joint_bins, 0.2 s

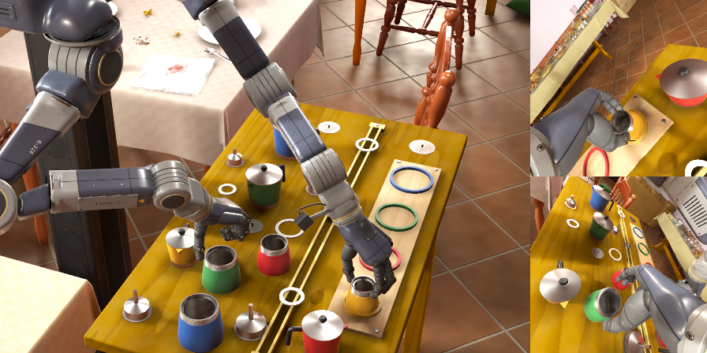R joints 98 58 -125 121 65 -50 -35, 300 -167 99, 0 0 -100, 45 89 0, 79, tips 15 0 124, 24 93 126, 6 94 125, -10 40 66, -22 39 60. L joints -23 51 -40 42 7 -56 39, 586 -138 65, -1 3 -100, -96 29 2, 41, tips 15 -19 124, 23 -75 125, 6 -75 125, -11 -43 56, -22 -42 50. Torso joints 644. Base. Camera 828 -1295 1159, -29 76 -59, 93 36 0

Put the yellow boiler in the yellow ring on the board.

128 128 128 128 128 128 128 210 128 128 128 128 128 128 128 128 128 128 128 128 128 128 128 128 128 127 127 129 129 128 68 128 128 128 128 128 128 128 128 128 128 128 128 128 128 128 128 128 128 128
